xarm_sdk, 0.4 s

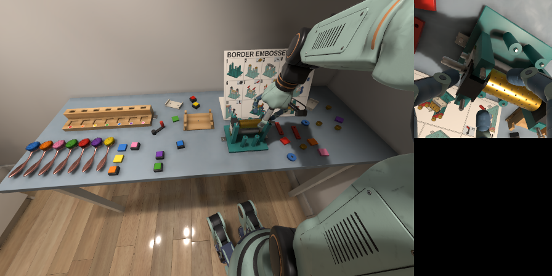R 367 -152 127, 13 3 -99, 27 96 6, 62, tips 0 -39 146, 34 19 147, -34 19 147. Base. Camera 77 185 507, 57 -20 -80, -34 -94 0
arm.set_servo_cartesian([367.1, -151.7, 126.8, 176.3, 7.0, 163.7])
arm.set_gripper_position(370)
arm.move_thumb(0.0, -38.9, 146.5)
arm.move_index(34.1, 19.5, 146.7)
arm.move_middle(-33.5, 19.2, 146.8)
base.move(0.0, 0.0, 0.0)

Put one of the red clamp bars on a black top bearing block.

arm.set_servo_cartesian([366.3, -151.5, 157.3, 176.3, 7.0, 163.7])
arm.move_thumb(0.0, -38.6, 146.4)
arm.move_index(34.1, 19.4, 146.8)
arm.move_middle(-33.4, 18.9, 147.0)
base.move(0.1, 0.2, 0.0)
